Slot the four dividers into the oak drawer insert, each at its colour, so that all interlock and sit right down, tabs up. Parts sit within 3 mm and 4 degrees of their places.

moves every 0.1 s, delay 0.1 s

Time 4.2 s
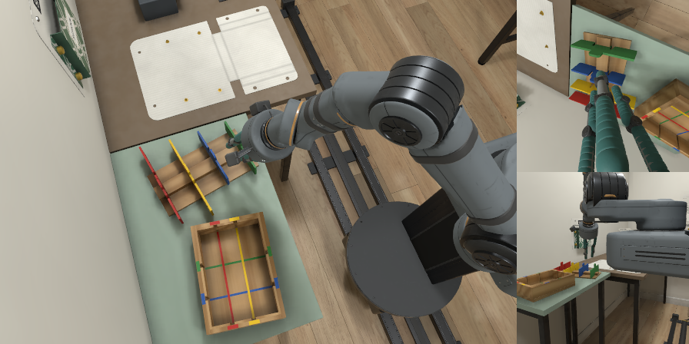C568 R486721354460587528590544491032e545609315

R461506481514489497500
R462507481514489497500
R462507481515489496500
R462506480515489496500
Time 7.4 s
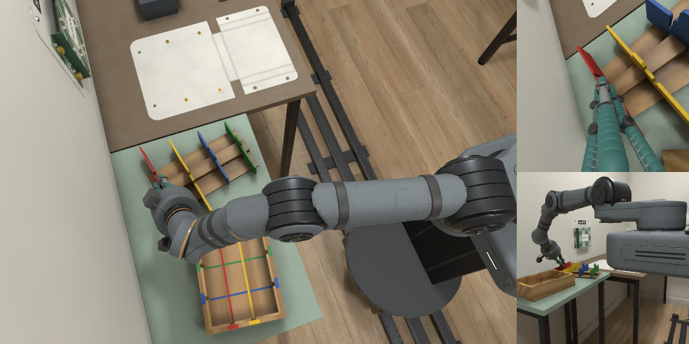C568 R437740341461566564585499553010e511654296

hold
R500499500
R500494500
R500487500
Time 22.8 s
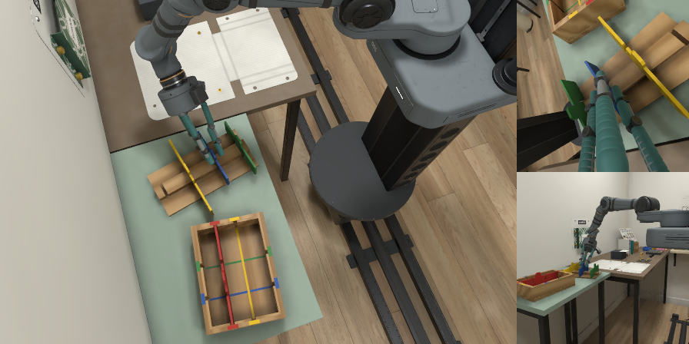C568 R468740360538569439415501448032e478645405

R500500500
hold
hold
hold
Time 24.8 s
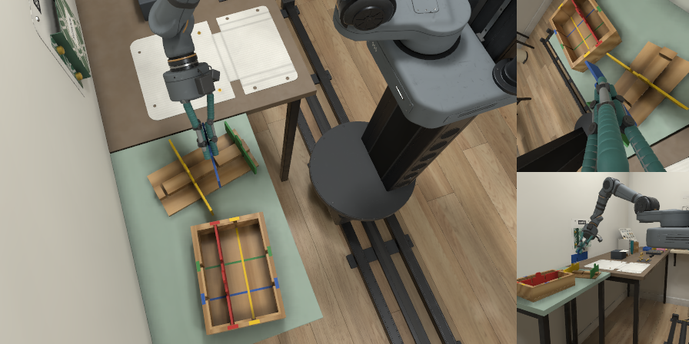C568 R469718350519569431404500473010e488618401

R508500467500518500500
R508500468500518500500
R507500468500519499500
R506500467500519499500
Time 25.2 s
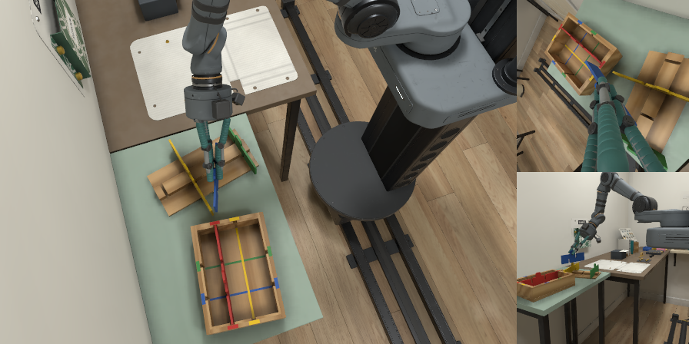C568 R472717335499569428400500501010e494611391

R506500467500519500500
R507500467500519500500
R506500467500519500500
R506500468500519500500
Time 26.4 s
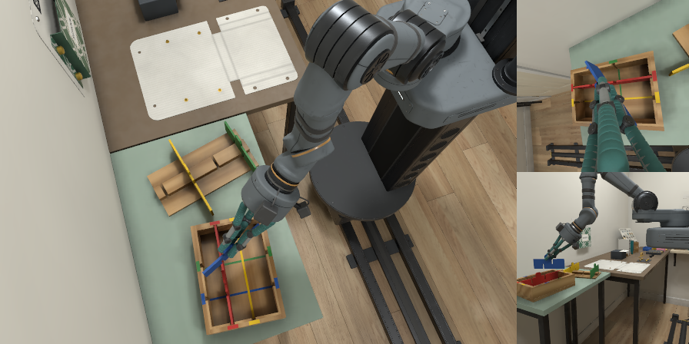C568 R482717293446570453435500576010e530608334

R507499469499520500500
R506501471499520500500
R506507477499519500500
R504513483500517500500
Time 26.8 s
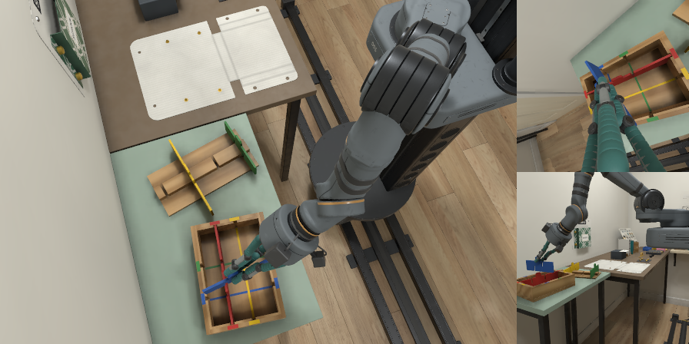C568 R485718280435570470459500591010e546611320

R502513491500513500500
R500510497499508500500
R499505499499504501500
hold
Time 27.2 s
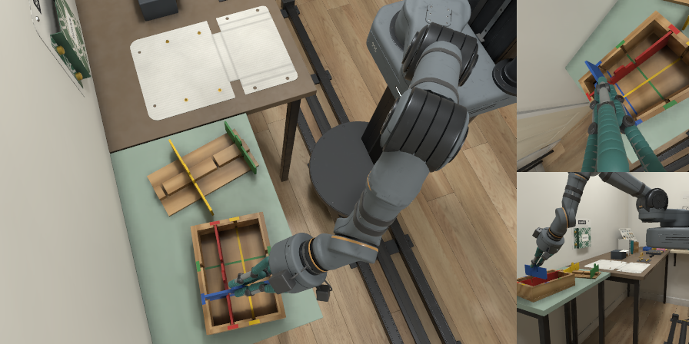C568 R486723276430570484478500597010e552619312

hold
hold
hold
hold
R498502500
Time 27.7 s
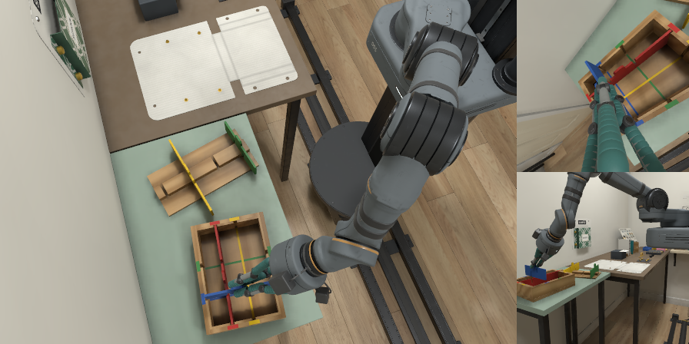C568 R486723276430569484479500598010e552620312

R497503500
R497504500501500500500
R498505500
R500506500
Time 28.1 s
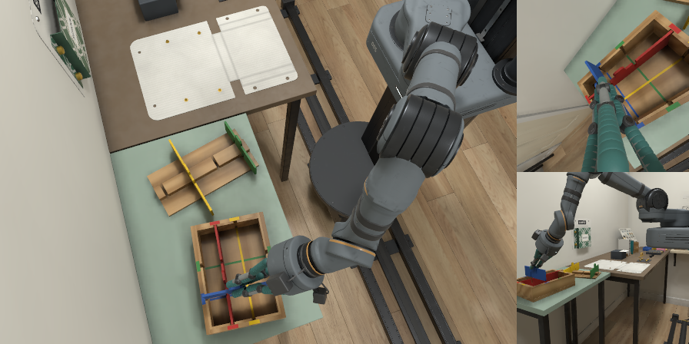C568 R485725276430569485479500598010e551621311

R500505500
R500505500
R500506500
R500506500
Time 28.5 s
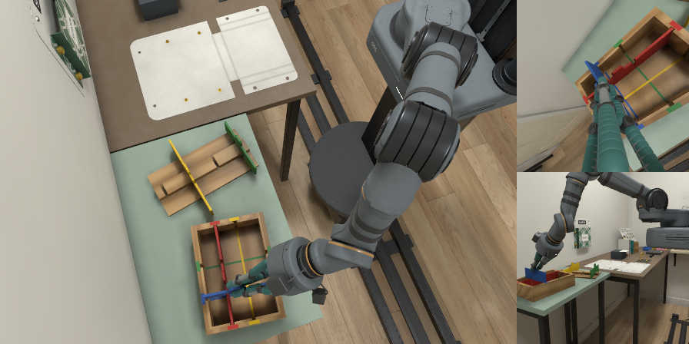C568 R485727276430569485479500598010e551623310

R500505500
R500505500
R500506500
R500506500
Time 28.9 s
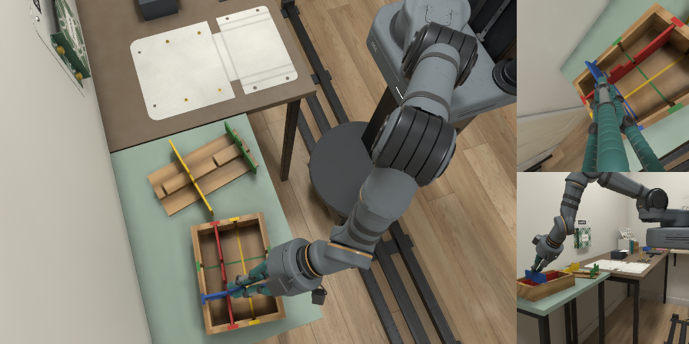C568 R485730276430569485479500598010e550625310

R500505500
R500505500
R500506500
R500506500
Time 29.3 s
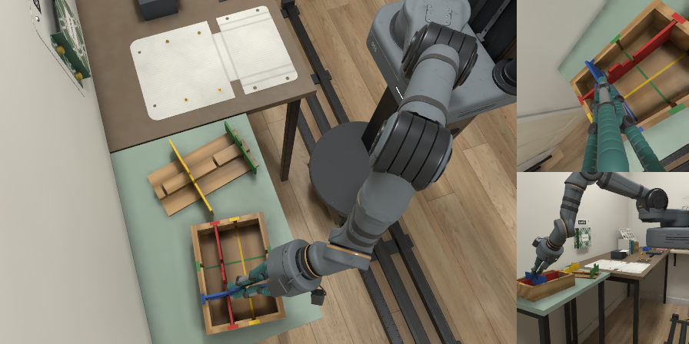C568 R485732276430569485479500598010e550627309

R500505500
R500505500
R500506500
R500506500
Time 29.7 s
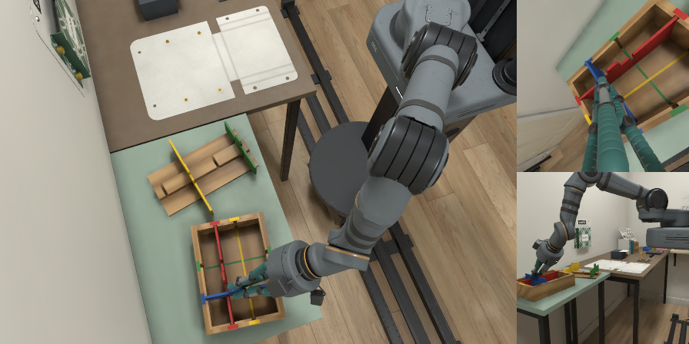C568 R485734276429569485479500598010e549629308

R500506500
R500505500
R500505500
R500506500
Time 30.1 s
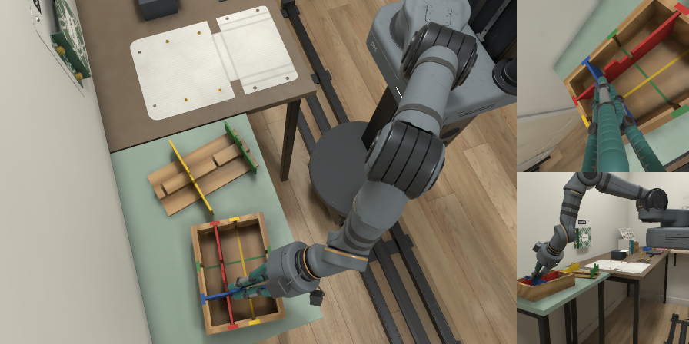C568 R485737276430569485479500598010e549631307

R500505500
hold
hold
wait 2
R500501501500500500510
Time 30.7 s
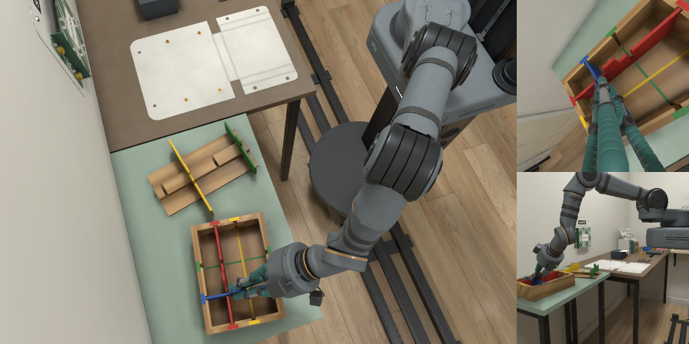C568 R485738276429569485479500598010e549633307

R500501501500500500507
hold
hold
R501497500
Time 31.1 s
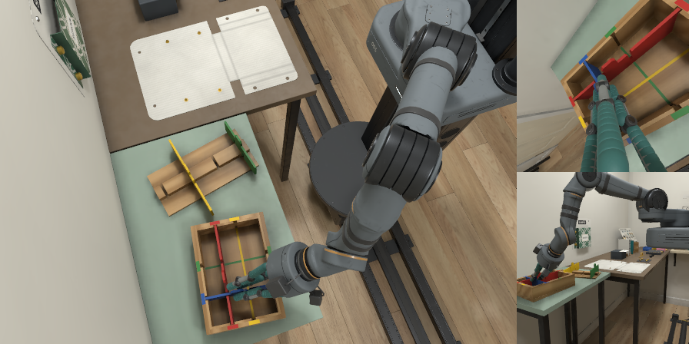C568 R485739276429569485479500598017e548633307

R503491500
R505483502500501500500
R506473507500505500500
R502471514500510500515
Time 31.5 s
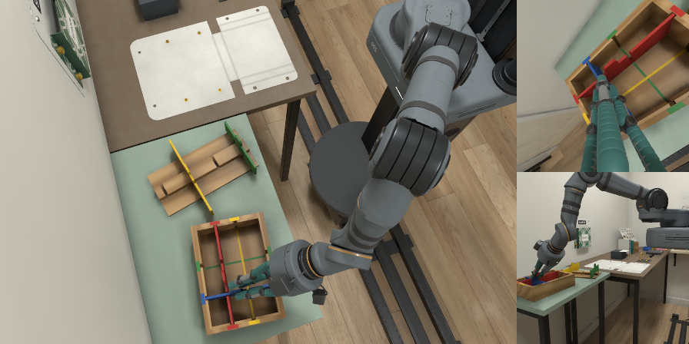C568 R486733277429569486480500598017e550630308

R496477522500515500500
R489487530501518500500
R483495537501519500500
R478499542500519500500
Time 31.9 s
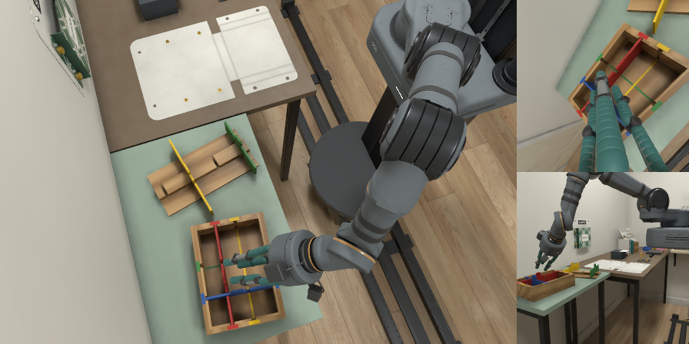C568 R484725287428569502502500600032e552622311

R477500543500519500500
R478500543500519500500
R479501543500518500500
R479501543501518500500
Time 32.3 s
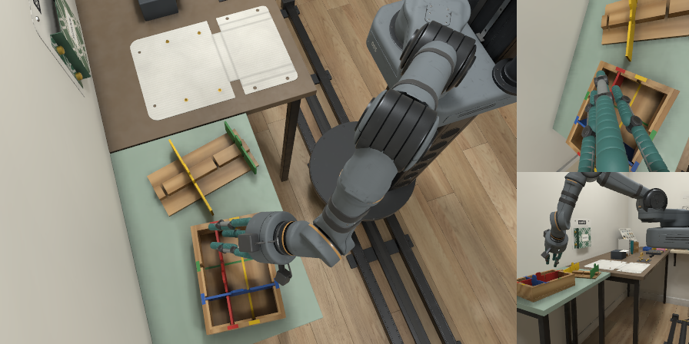C568 R474725306431569522530500595032e544623314

R478500543501519500500
R478500542500519500500
R478500543500518500500
R480501542500518500500
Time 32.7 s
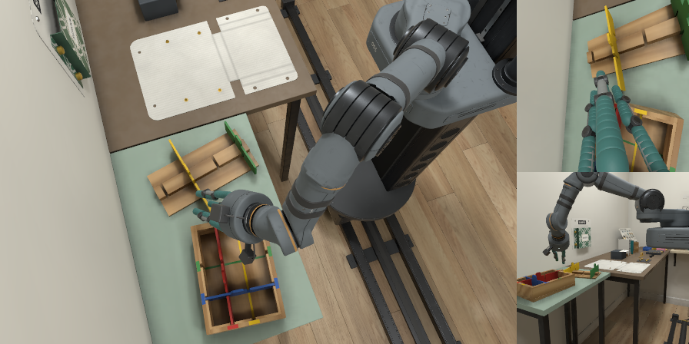C568 R465725325440569540556500583032e534625319

R481501539500518500500
R484504533500518500500
R488509525500518500500
R493512516501515500500
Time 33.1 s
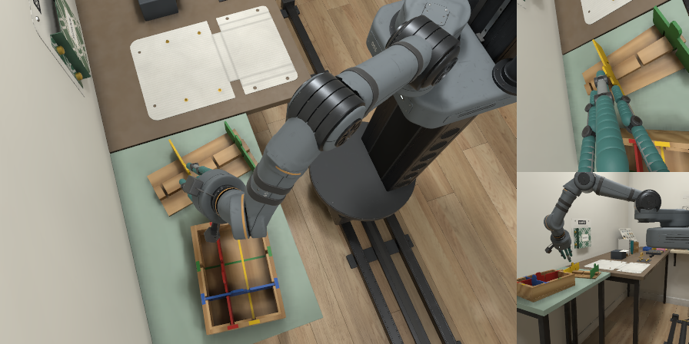C568 R457726341454570555577500564032e522630325

R497510507501510501500
R499506502500506501500
R500502500
hold
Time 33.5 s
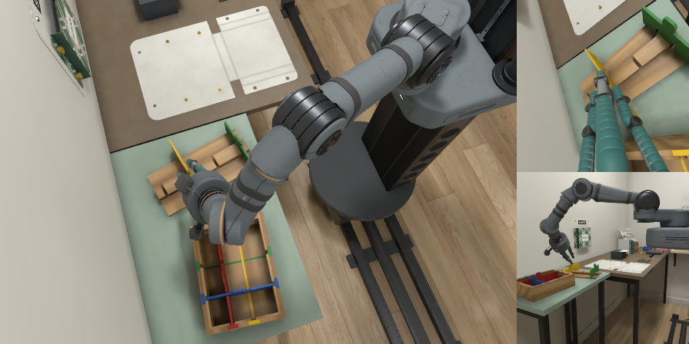C568 R456730344462569562585499553032e517638326

hold
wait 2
R500500499
hold
hold
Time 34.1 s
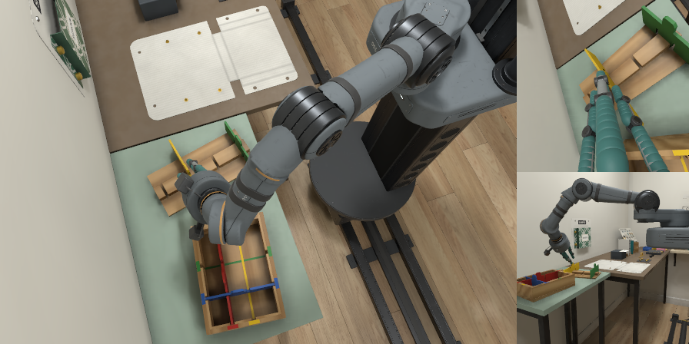C568 R456730344462569561585500553032e517638326

hold
R499507505
R497514510
R494519514501501500500
R493521514
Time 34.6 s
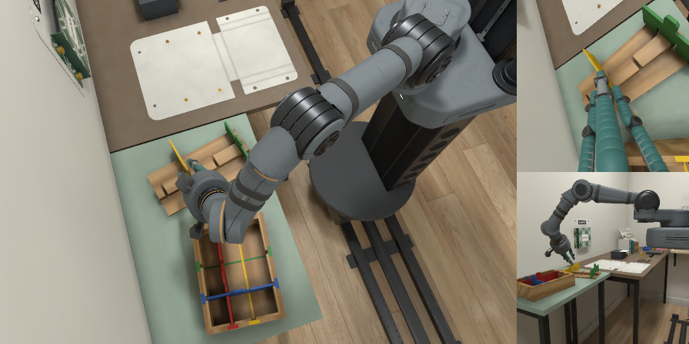C568 R455733346462569561585500553032e516640326

R494517510
R496510505
hold
R500501501
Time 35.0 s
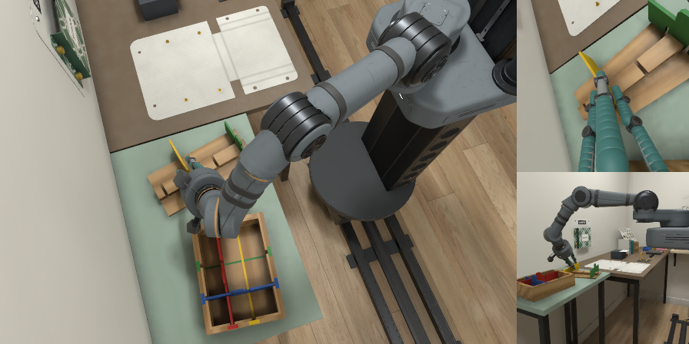C568 R453740350462568562585499552032e513646328

hold
R500500500500500500468
hold
hold
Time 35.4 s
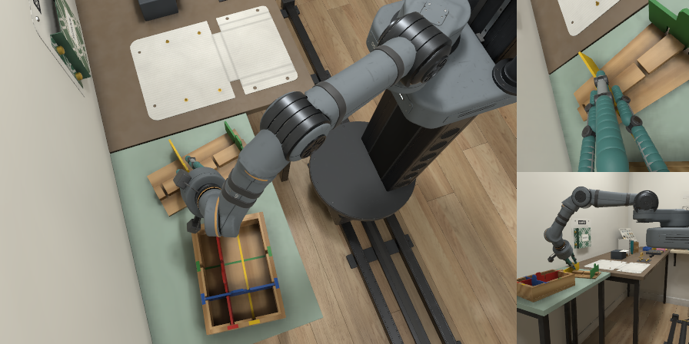C568 R453740350462569562585499552032e513646328

hold
hold
hold
hold
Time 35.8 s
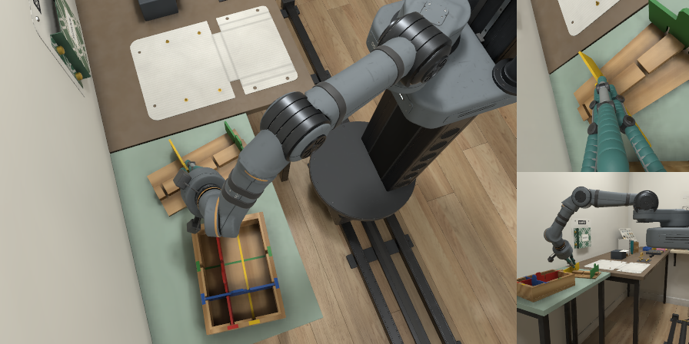C568 R453740350462569562585499552011e513646328

hold
R500499500
R500494500
R500487500
